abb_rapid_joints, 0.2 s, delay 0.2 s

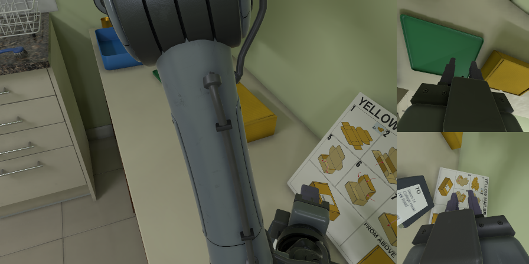R joints -39 72 -37 67 47 65 -25, 206 -517 1019, 60 73 -34, 22 26 94, 26. L joints -17 4 -7 110 30 -93 -6, 327 255 958, 0 0 -100, 27 -96 0, 36. Torso joints 671. Base. Camera -78 -794 1461, 23 74 -63, 95 -31 -1
T_ROB_R: MoveAbsJ [-39.0,71.6,-37.1,67.5,47.1,64.7,-25.3], vmax, fine, tool0;
T_ROB_R: g_MoveTo 26.2;
T_ROB_L: MoveAbsJ [-16.9,3.7,-7.4,109.8,29.7,-92.8,-5.7], vmax, fine, tool0;
T_ROB_L: g_MoveTo 36.1;
Set_torso [670.6];
Set_base [0.0,0.0,0.0];

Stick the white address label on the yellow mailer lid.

T_ROB_R: MoveAbsJ [-38.9,71.5,-37.4,67.7,46.9,64.4,-25.5], vmax, fine, tool0;
T_ROB_L: MoveAbsJ [-16.9,3.8,-7.1,109.8,29.6,-92.9,-5.9], vmax, fine, tool0;
Set_base [-15.7,-55.7,-7.5];
